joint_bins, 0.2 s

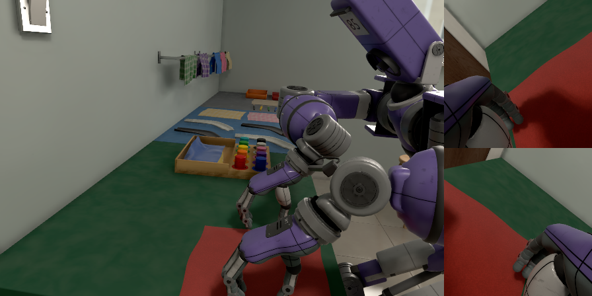R joints 128 -17 -93 88 54 -95 102, 450 230 35, 1 0 -100, 100 4 1, 45, tips 15 17 124, 21 77 125, 4 77 125, -13 77 122. L joints 120 103 -86 119 78 -50 19, 448 437 36, 1 0 -100, -100 2 -1, 46, tips 15 -16 124, 21 -77 125, 4 -77 125, -13 -77 122. Torso joints 237. Base. Camera 467 855 385, 12 -95 -29, -99 -14 6

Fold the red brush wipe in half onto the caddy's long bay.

125 128 125 128 125 130 130 122 128 128 128 128 128 128 128 128 128 128 128 128 125 127 124 128 124 134 131 122 128 128 128 128 128 128 128 128 128 128 128 128 128 128 128 128
